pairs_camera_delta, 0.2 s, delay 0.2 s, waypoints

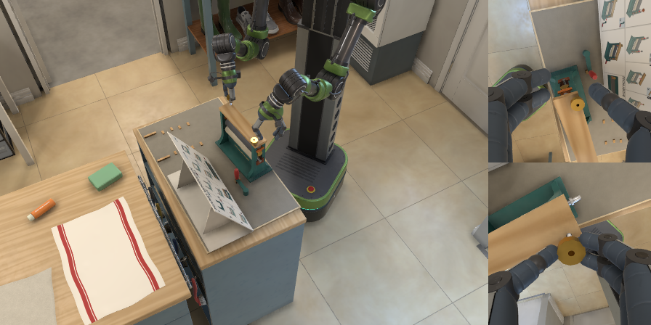R -58 -273 2031, 1 58 82, -25 -79 56, 20, tips 0 -19 145, 12 18 147, -12 17 146. L 89 -99 1798, -3 71 70, -97 14 -19, 40, tips 0 29 145, 12 -28 147, -12 -28 147. Base. Camera 2571, -2 -62 -79

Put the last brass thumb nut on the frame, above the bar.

R: position x=+2 y=+9 z=+13 rotation rx=+0.1 ry=-0.5 rz=-0.6 grip=-14 thumb thumb_x=+0 thumb_y=+14 thumb_z=-6 index index_x=+0 index_y=-13 index_z=-5 middle middle_x=+0 middle_y=-11 middle_z=-4 | L: position x=+0 y=+0 z=+0 rotation rx=+0.1 ry=+0.2 rz=+0.1 thumb thumb_x=+0 thumb_y=+0 thumb_z=+0 index index_x=+0 index_y=+0 index_z=+0 middle middle_x=+0 middle_y=+0 middle_z=+0 | base forward=+0 left=+0 turn_left=+0.0
